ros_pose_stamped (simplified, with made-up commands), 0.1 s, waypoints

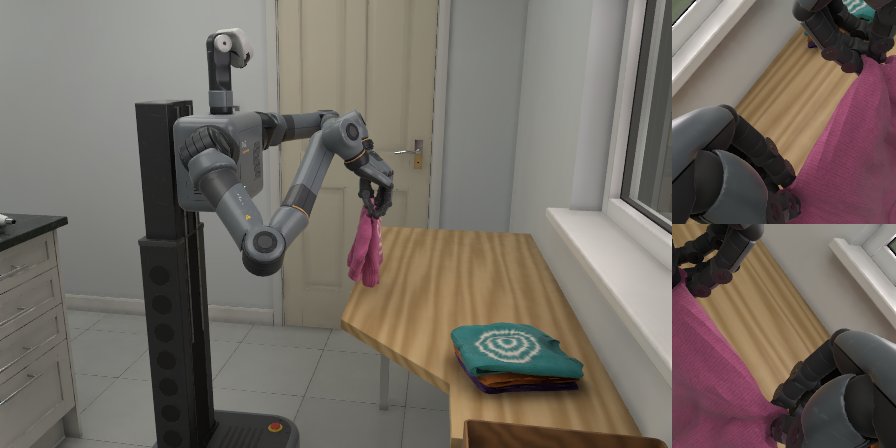R 473 -83 260, -7 -3 -100, 91 40 -8, 0, tips 16 46 121, 25 59 126, 6 52 123, -13 49 121. L 464 70 262, -9 3 -100, -91 40 9, 0, tips 18 -44 121, 25 -59 126, 6 -59 125, -13 -50 121. Base. Camera 576 -1524 614, -13 96 -26, 99 14 0
right_pose: {position: {x: 0.4727, y: -0.0827, z: 0.2599}, orientation: {x: -0.548, y: -0.835, z: 0.034, w: 0.022}}
right_gripper: {position: 0.0000}
right_thumb: {thumb_x: 0.0160, thumb_y: 0.0459, thumb_z: 0.1206}
right_index: {index_x: 0.0245, index_y: 0.0588, index_z: 0.1255}
right_middle: {middle_x: 0.0056, middle_y: 0.0517, middle_z: 0.1232}
right_ring: {ring_x: -0.0128, ring_y: 0.0495, ring_z: 0.1212}
left_pose: {position: {x: 0.4637, y: 0.0704, z: 0.2618}, orientation: {x: 0.546, y: -0.836, z: -0.036, w: 0.031}}
left_gripper: {position: 0.0000}
left_thumb: {thumb_x: 0.0179, thumb_y: -0.0436, thumb_z: 0.1213}
left_index: {index_x: 0.0245, index_y: -0.0588, index_z: 0.1256}
left_middle: {middle_x: 0.0056, middle_y: -0.0586, middle_z: 0.1253}
left_ring: {ring_x: -0.0128, ring_y: -0.0502, ring_z: 0.1209}
base: {forward: 0.0000, left: 0.0000, turn_left: 0.000}

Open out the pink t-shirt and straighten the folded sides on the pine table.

right_pose: {position: {x: 0.4724, y: -0.0829, z: 0.2601}, orientation: {x: -0.545, y: -0.837, z: 0.033, w: 0.022}}
right_thumb: {thumb_x: 0.0221, thumb_y: 0.0751, thumb_z: 0.1031}
right_index: {index_x: 0.0226, index_y: 0.0329, index_z: 0.1139}
right_middle: {middle_x: 0.0056, middle_y: 0.0439, middle_z: 0.1185}
right_ring: {ring_x: -0.0129, ring_y: 0.0500, ring_z: 0.1212}
left_pose: {position: {x: 0.4640, y: 0.0711, z: 0.2620}, orientation: {x: 0.548, y: -0.835, z: -0.036, w: 0.029}}
left_thumb: {thumb_x: 0.0226, thumb_y: -0.0751, thumb_z: 0.1032}
left_index: {index_x: 0.0225, index_y: -0.0326, index_z: 0.1133}
left_middle: {middle_x: 0.0056, middle_y: -0.0452, middle_z: 0.1189}
left_ring: {ring_x: -0.0131, ring_y: -0.0515, ring_z: 0.1209}
base: {forward: 0.0000, left: 0.0000, turn_left: 0.002}
